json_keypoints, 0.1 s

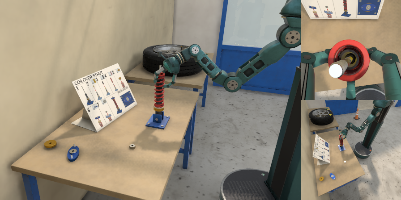R 668 -143 956, 48 -21 -85, -78 -54 -31, 48, tips 0 -34 152, 24 14 152, -31 18 152. Base. Camera 801 1206 1450, -5 -91 -41, -100 5 2
{"arm": {"points": [609.7, -117.2, 1058.0, 694.2, -124.6, 966.6, 641.1, -161.0, 945.5], "thumb": [0.0, -33.8, 152.1], "index": [23.8, 13.8, 151.9], "middle": [-30.5, 17.6, 151.6]}, "base": [0.0, 0.0, 0.000]}

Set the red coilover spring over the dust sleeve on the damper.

{"arm": {"points": [607.6, -123.4, 1056.9, 686.9, -129.2, 963.2, 647.6, -160.5, 946.8], "thumb": [0.0, -29.3, 151.2], "index": [17.8, 10.2, 149.4], "middle": [-24.0, 15.1, 150.1]}, "base": [-0.1, 0.0, 0.000]}
